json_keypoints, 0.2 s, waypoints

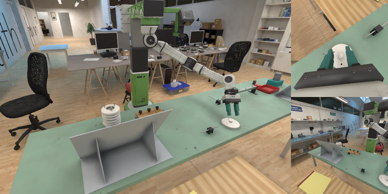R 879 401 84, 62 -17 -76, -25 -97 1, 40. Base. Camera 1511 -353 616, -86 23 -45, 26 97 0
{"arm": {"points": [803.8, 420.9, 175.4, 886.1, 429.4, 83.6, 871.0, 371.8, 84.0]}, "base": [0.0, 0.0, 0.000]}

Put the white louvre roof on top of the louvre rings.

{"arm": {"points": [805.4, 421.7, 163.0, 887.8, 431.0, 71.3, 872.9, 373.3, 71.4]}, "base": [0.2, 0.3, 0.000]}
